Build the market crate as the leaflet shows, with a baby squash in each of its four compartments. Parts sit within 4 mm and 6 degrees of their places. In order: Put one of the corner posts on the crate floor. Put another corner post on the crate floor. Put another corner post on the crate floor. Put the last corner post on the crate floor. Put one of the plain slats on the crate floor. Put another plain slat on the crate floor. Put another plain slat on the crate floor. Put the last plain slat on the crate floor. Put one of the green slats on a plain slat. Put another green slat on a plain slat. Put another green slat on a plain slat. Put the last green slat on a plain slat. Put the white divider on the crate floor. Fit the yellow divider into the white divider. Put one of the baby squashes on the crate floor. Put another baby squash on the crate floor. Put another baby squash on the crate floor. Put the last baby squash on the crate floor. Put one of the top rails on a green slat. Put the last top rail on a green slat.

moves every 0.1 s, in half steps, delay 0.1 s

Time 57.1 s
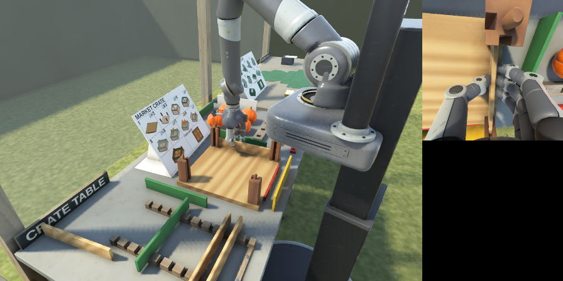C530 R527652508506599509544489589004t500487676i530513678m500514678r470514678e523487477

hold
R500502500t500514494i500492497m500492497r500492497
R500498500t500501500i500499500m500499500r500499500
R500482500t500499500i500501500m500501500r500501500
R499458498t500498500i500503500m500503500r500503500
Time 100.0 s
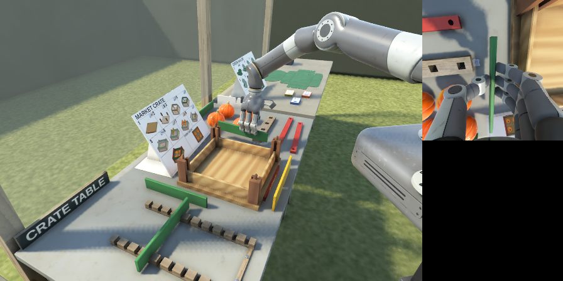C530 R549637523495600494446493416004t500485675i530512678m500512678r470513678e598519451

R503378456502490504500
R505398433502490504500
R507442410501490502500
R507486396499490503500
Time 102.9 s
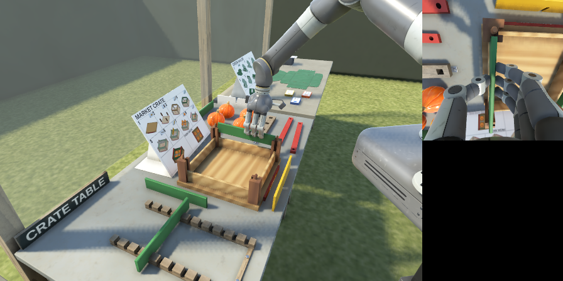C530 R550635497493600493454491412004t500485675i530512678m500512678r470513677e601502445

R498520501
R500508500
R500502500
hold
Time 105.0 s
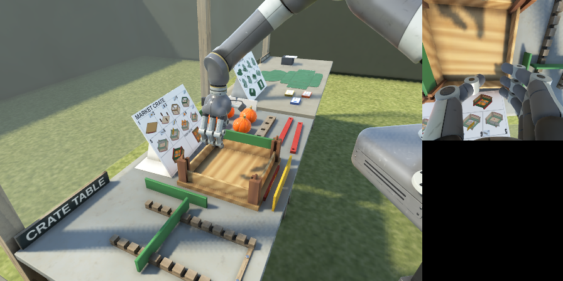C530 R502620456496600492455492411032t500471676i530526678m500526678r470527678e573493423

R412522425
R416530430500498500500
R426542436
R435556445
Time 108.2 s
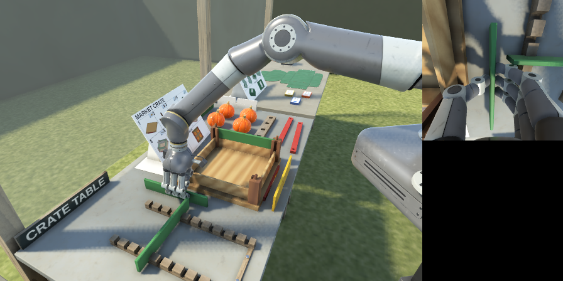C530 R473656430497600493456493410004t500485675i530511678m500512678r470513678e549526412

R501456502
R504422503501504502500t500526487
R506394504500510500500i500485494r500486494
R513378509500526500500
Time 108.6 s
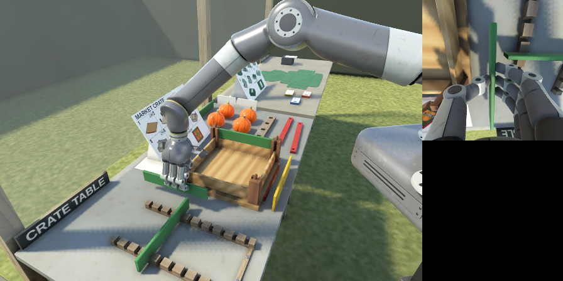C530 R474640431496600494453493412004t500485675i530511678m500512678r470513678e553513412

R524376517500544500500
R545384533501556502500
R564402549501562502500
R582434562500564500500
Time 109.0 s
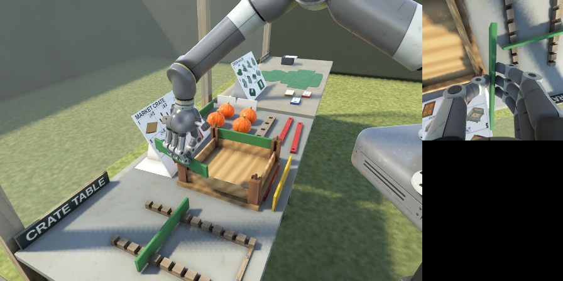C530 R483616438492600497423492437004t500485675i530511678m500512678r470513678e563491409

R597468570500564500500
R610490564500564500500e547450495
R620496553502562499500
R624498530504562498500
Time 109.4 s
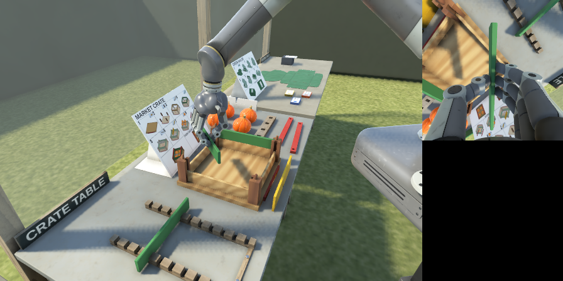C530 R506612452491600502402492481004t500485675i530511678m500512678r470513678e575479408

R628500511504562498500
R626500489502562499500
R624500475502560499500
R618504469504548498500
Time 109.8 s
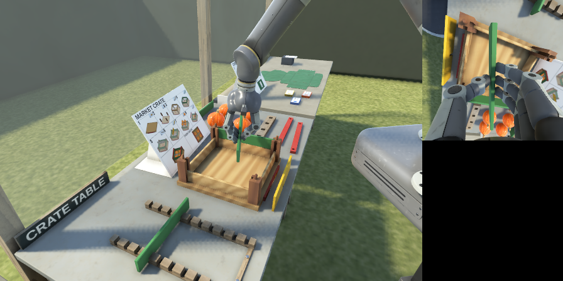C530 R535612452493599507405491529004t500485675i530511678m500512678r470513678e584467401

R604510471501534497500
R571522481499520498500
R536530491
R513524496
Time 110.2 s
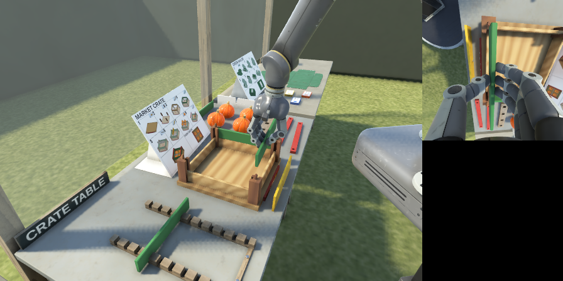C530 R551616447495599509411491544004t500485675i530511678m500512678r470513678e589464400

R502512499
hold
hold
hold
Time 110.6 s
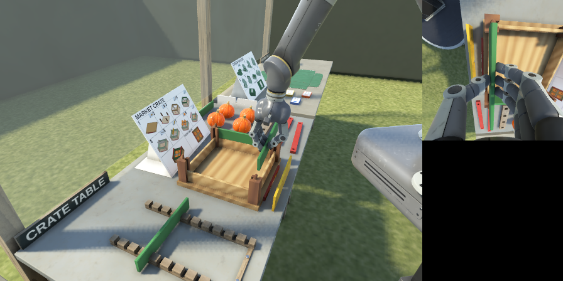C530 R551618447495600509411492544004t500485675i530511678m500512678r470513678e588465401

hold
R503506501501504502500
R506512504503506505500t500525488i500484493
R504518503
R503520501
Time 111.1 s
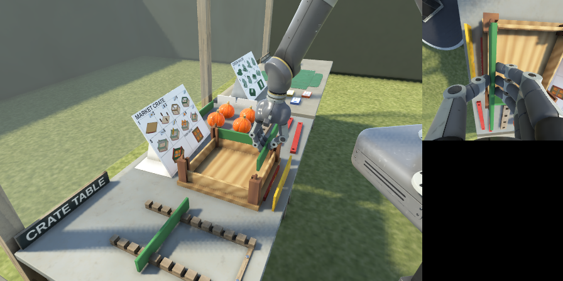C530 R552619448493599510412489546004t500485675i530511678m500512678r470513678e588466402

R500528500
R499532498
R497528495
R496520491
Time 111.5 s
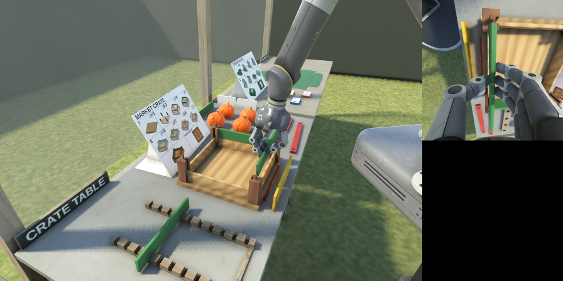C530 R552626448493599510412490546004t500485675i530511678m500512678r470513678e584470406

R498518492
R500520496
R500518500
R501512502
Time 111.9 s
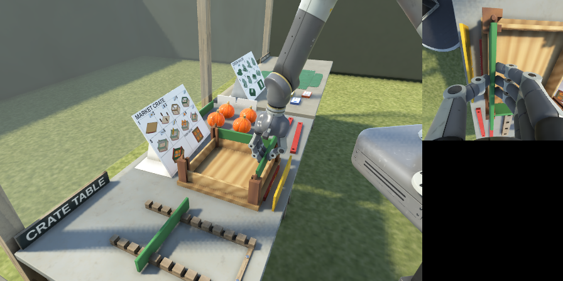C530 R551630446493599510412489546004t500485675i530511678m500512678r470513678e582472407

hold
R500500500
hold
hold
R502512504497500504500
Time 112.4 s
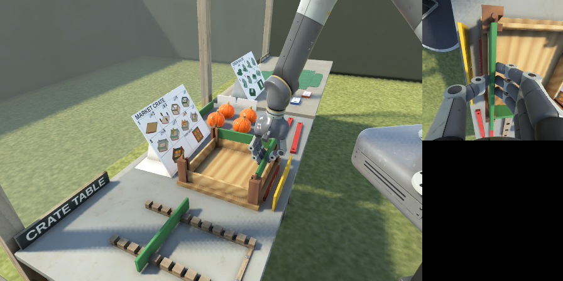C530 R551632446493599510412489546004t500485675i530511678m500512678r470513678e582473408

R503526505494500505500
R504534507494500505500
R503532505494500505500
R503522501
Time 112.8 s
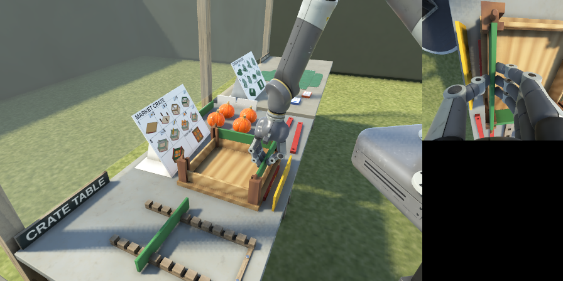C530 R552637448490599506412489547004t500485675i530511678m500512678r470513678e585478417

R501510502
R500502500500500500500
hold
hold
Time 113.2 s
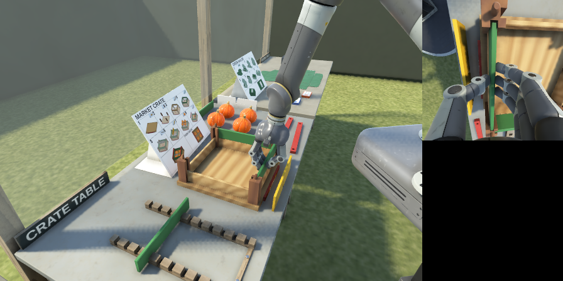C530 R552639448489599505413488547004t500485675i530511678m500512678r470513678e585479419

hold
Rt500513495i500491497m500492497r500493497
R500498500t500500499i500499500m500499500r500499500
R500482500t500498500i500501500m500501500r500501500
R496464497t500498500i500503500m500503500r500503500
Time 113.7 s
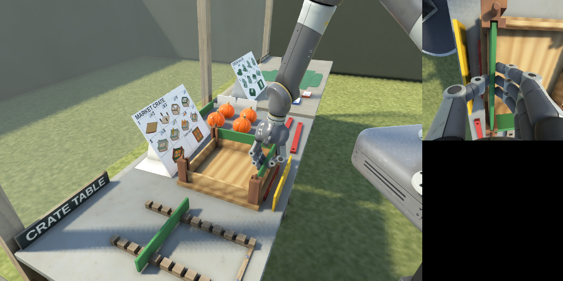C530 R552638448489599505413488547007t500483676i530512678m500513678r470514678e586477418

R481440485t500497500i500504500m500504500r500504500
R463428469t500493500i500510500m500509500r500508500
R435438450499500498500t500489500i500513500m500512500r500510500
R412458434t500491500
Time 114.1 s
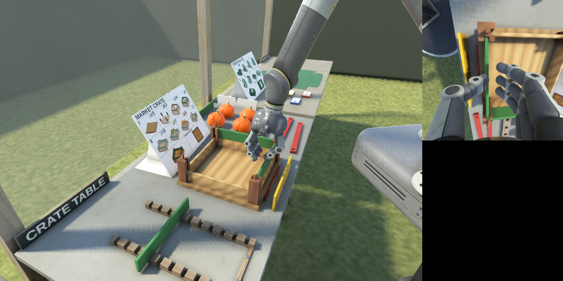C530 R544624441489599505413488547020t500477676i530520678m500521678r470521678e586469406

R399476427499498498500e443496425
R398486425e441506431
R399492422499498498500r500501500e446512440
R400494424r500501500e450518444
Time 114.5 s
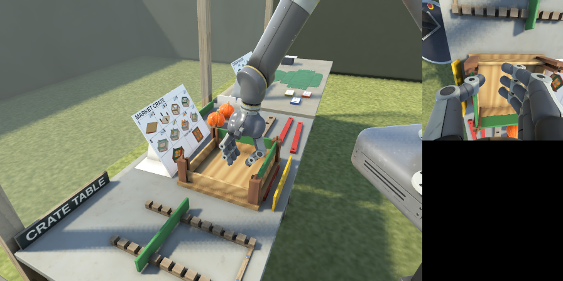C530 R521620424491599504412490546032t500471676i530527678m500527678r470526678e574469390

R398498423e451524446
R398500423500498500500e450528449
R399500422499498498500e451532451
R401502426
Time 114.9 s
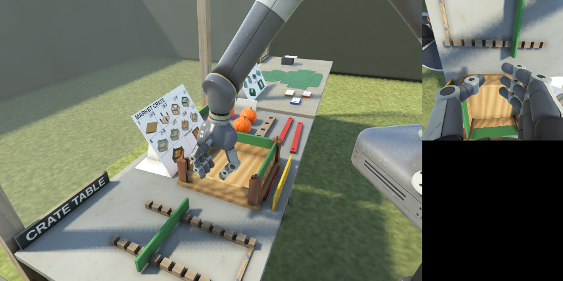C530 R499620407492600504411491545032t500471676i530527678m500527678r470526678e563476378

R402506428
R404510427500498500500
R407518430
R412526434
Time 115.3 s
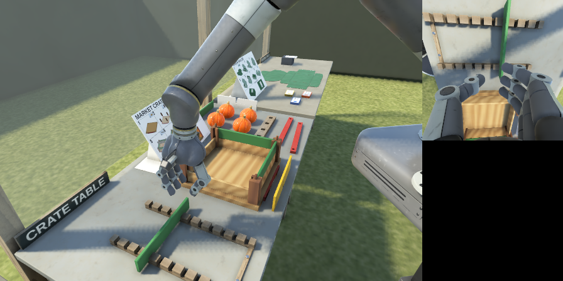C530 R477623390493600504411492545032t500471676i530527678m500527678r470527678e552486369

R420538441
R429550446498498501500
R446566458
R462576472
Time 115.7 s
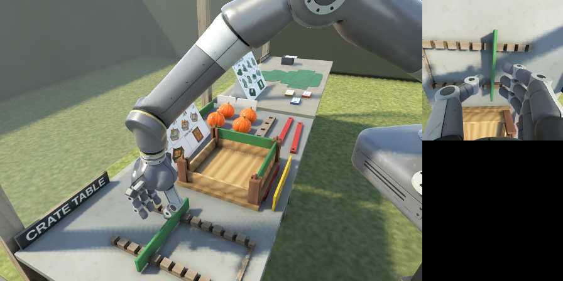C530 R462634378494600503411494544032t500471676i530527678m500527678r470527678e542503363

R480568486501500502500
R494552496
R501530502
R501512502
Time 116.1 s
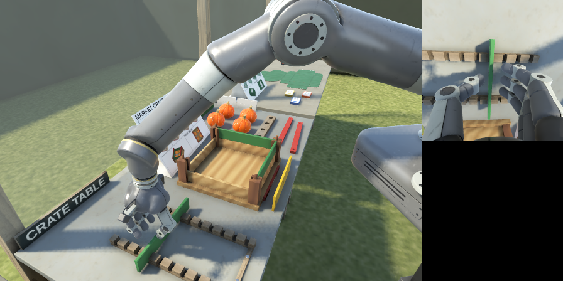C530 R459646376494600504411493544032t500471676i530527678m500527678r470527678e538513362

hold
hold
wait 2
R505514502t500504500i500495500m500495500r500496500
R505528502499500503500t500505500m500494500r500495500
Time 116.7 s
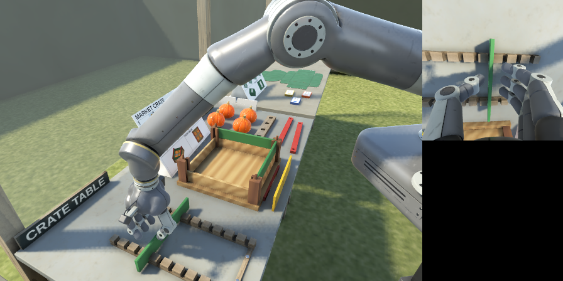C530 R459646376493600504411493544032t500471676i530527678m500527678r470527678e538514362

R504538500t500505500i500495500
R503538501t500505500i500495500m500494500r500495500
R501526502t500505500i500495500m500494500r500495500
R498508501t500505500i500495500m500494500r500495500
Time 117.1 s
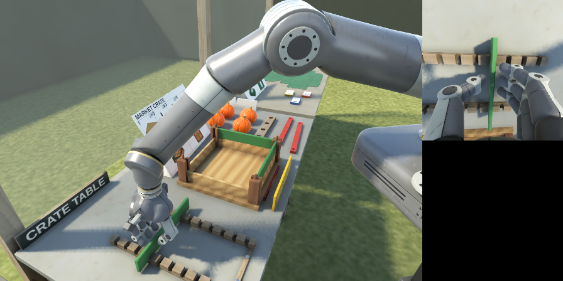C530 R460654376493600503411492544020t500477676i530521678m500520678r470521678e537518363

R501502502t500505500i500495500m500494500r500495500
Rt500505500i500495500m500494500r500495500
Rt500505500i500494500m500494500r500495500
Rt500505500i500494500m500494500r500495500
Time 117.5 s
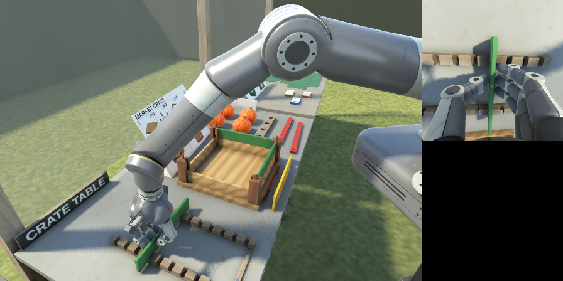C530 R460655377492600503411492544008t500482676i530515678m500513679r470515678e537519363

Rt500499500i500494500m500499499r500495500
Rt500502499i500499499m500497499r500499500
Rt500512495i500495497m500492497r500495498
Rt500523489i500490495m500487495r500491495
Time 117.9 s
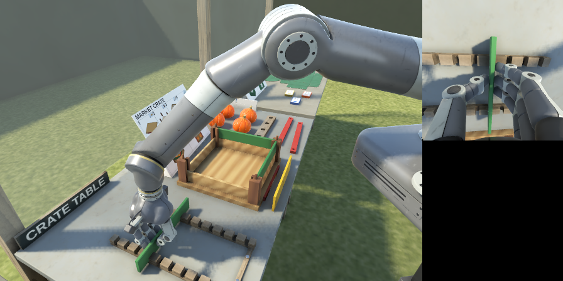C530 R460655377492600503411492544007t500482676i530512679m500512679r470512679e537519363

R502496499t500530485i500486494m500484493r500486494
R502480499i500486494m500484493r500487494
R500456500t500527486
R501426502i500485494
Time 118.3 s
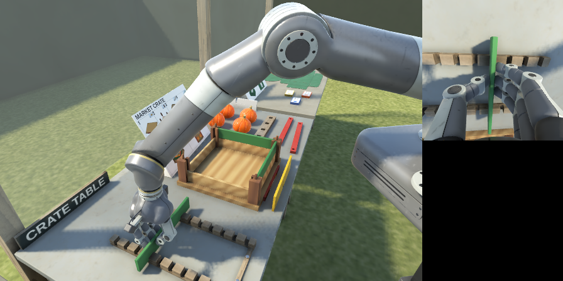C530 R460652376492600503411492544004t500484676i530511678m500511679r470512678e538515363

R504400507502508499500
R513386522502530499500
R522382540501552497500e534426479
R534394564501566497500
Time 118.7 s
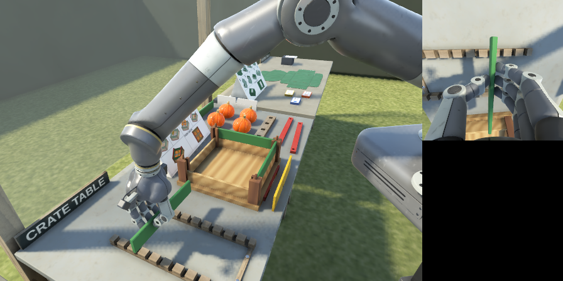C530 R462630380493600505419491558004t500484676i530511678m500511679r470512678e544498361

R545414583503574496500
R554442601502576495500
R559464611500576496500
R560484618500576496500
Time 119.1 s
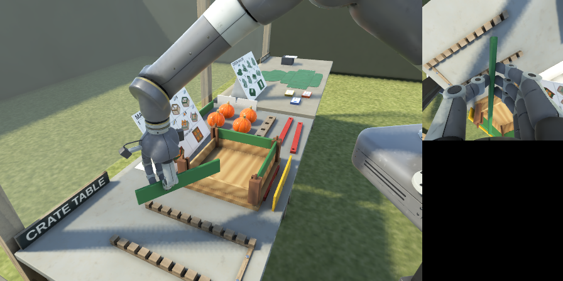C530 R472613400498600508462492592004t500484676i530511678m500511679r470512678e550490363

R562494617500574496500
R561500615500572496500
R558502609500568496500
R556506604500558496500
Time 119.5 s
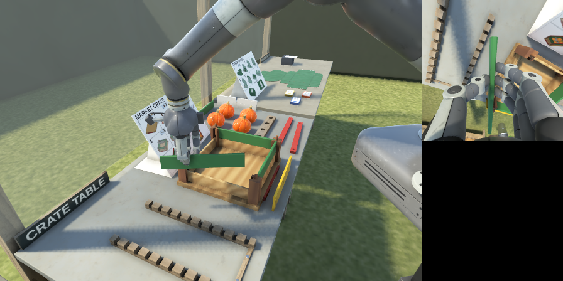C530 R485612425506600506517493598004t500484676i530511678m500511679r470512678e549492372

R551512595501544497500
R534520566500524500500
R519526535500508500500
R508520512
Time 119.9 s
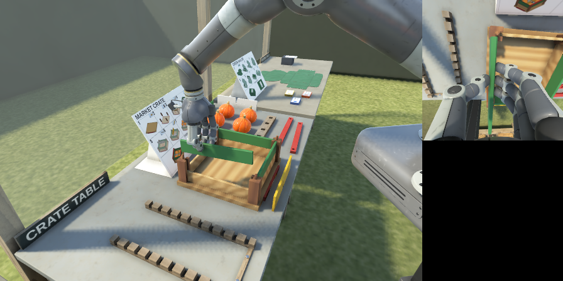C530 R494615443508600504544493590004t500484675i530511678m500511679r470512678e548496381

R501510502
hold
hold
hold
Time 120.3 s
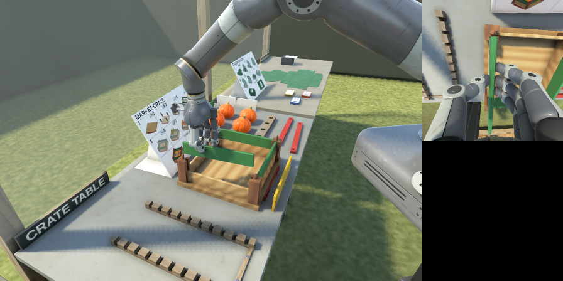C530 R495618444508600504544492590004t500484675i530511678m500511679r470512678e547497381

R505516497504500498500
R507532496505502497500
R505538497e487522491
R500534500e488522499
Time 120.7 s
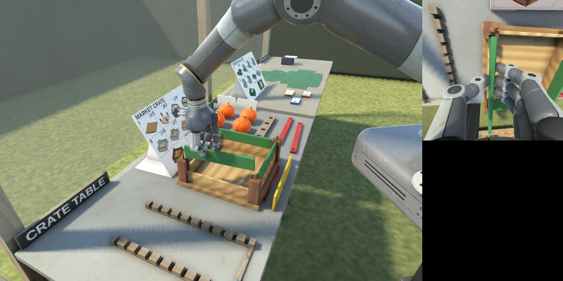C530 R496623444510599506545490589004t500484675i530511678m500511679r470512678e545500379

R496528502e491522504
R491518504e492520506
R495518503
R498522501
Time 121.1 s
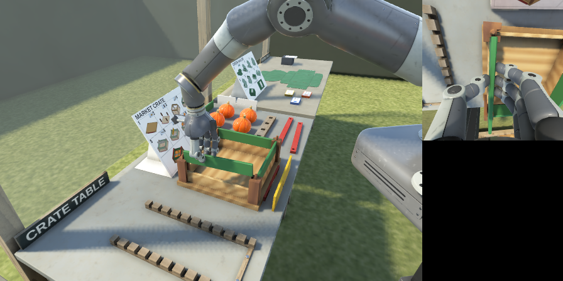C530 R495629444510599506544490589004t500484675i530511678m500511679r470512678e544504380

R500518500
R502512499
hold
hold
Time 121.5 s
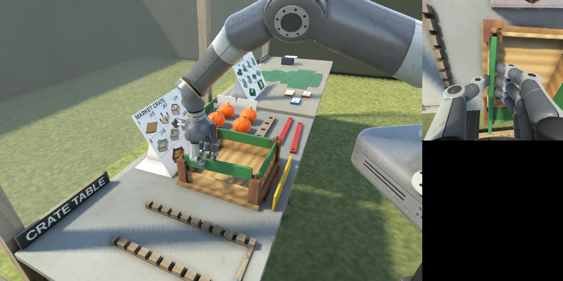C530 R495632444510599507544490589004t500484675i530511678m500511679r470512678e543506381

hold
hold
R502512499502500504500
R505524497502500508500
R505530497502500508500i500486494r500486494
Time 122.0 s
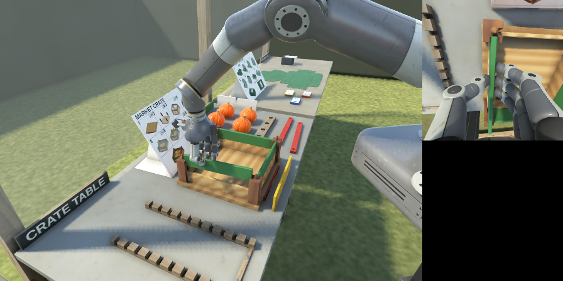C530 R495634444508599507545490589004t500484675i530511678m500511679r470512678e543505381

R504530500504498507500
R504522500
R502510499
hold
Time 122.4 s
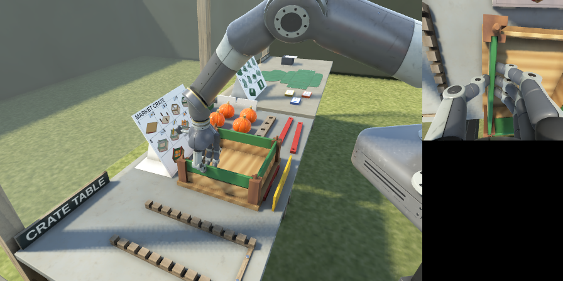C530 R495639444504600509544491589004t500484675i530511678m500511679r470512678e543506381

hold
Rt500514494i500493497m500491497r500493497
R500496500t500499500i500499500m500499500r500499500
R500480500t500498500i500501500m500501500r500501500
R504460503t500498500i500503500m500503500r500503500
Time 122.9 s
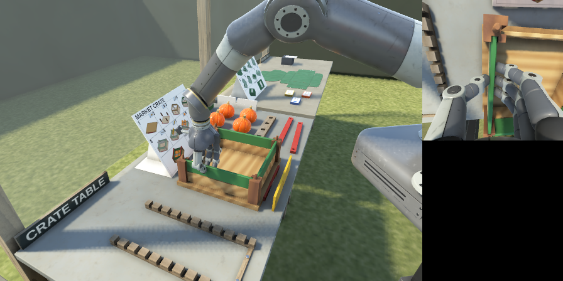C530 R495638444504600509544491589007t500482676i530512678m500512679r470512678e543505381

R517434512t500498500i500504500m500504500r500504500
R534418528500498500500t500493500i500510500m500511500r500509500
R561428552500492500500t500485499i500515500m500516499r500515500
R584452570499488498500t500489500m500513499
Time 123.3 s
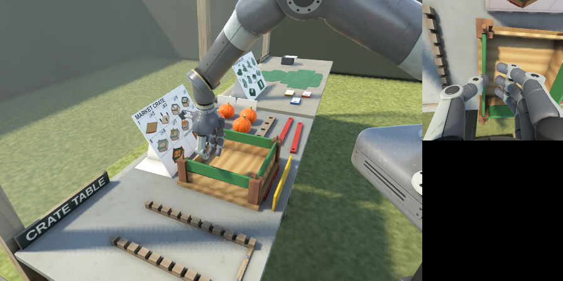C530 R503622450503600509542490590022t500476676i530521678m500521679r470520678e550493383

R595472580501484497500
R597484584502480499500
R601492582502478499500
R602496581502478499500
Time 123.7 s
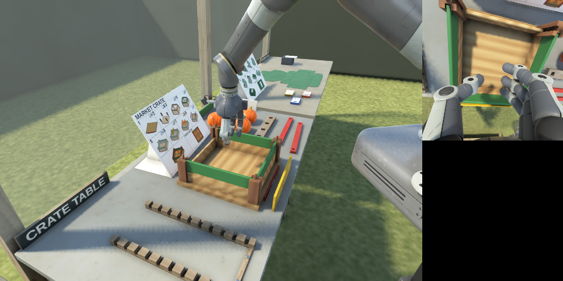C530 R524618469502599511528489595036t500469676i530529678m500529678r470529678e560485395

R603500578502478499500e543486557
R605500573502478499500e545488556
R608500570504480498500e554486556
R611498563502480499500e561484557
